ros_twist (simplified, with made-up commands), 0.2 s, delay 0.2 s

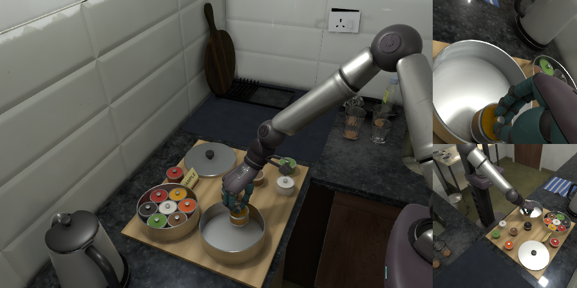R 541 -39 76, 0 1 -100, 58 82 0, 5, tips 15 37 124, 23 59 125, 6 57 125, -10 42 56, -22 42 51. Base. Camera 267 593 834, 37 -70 -61, -90 -44 -5

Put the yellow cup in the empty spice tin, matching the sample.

twist: {linear: {x: -0.001, y: -0.002, z: 0.000}, angular: {x: 0.00, y: 0.00, z: 0.00}}
gripper: {position: 0.000}
thumb: {thumb_x: 0.001, thumb_y: -0.040, thumb_z: 0.013}
index: {index_x: 0.004, index_y: 0.013, index_z: 0.007}
middle: {middle_x: -0.001, middle_y: 0.021, middle_z: 0.011}
ring: {ring_x: 0.000, ring_y: 0.000, ring_z: 0.000}
little: {little_x: 0.000, little_y: 0.000, little_z: 0.000}
cmd_vel: {linear: {x: 0.000, y: 0.000}, angular: {z: 0.00}}
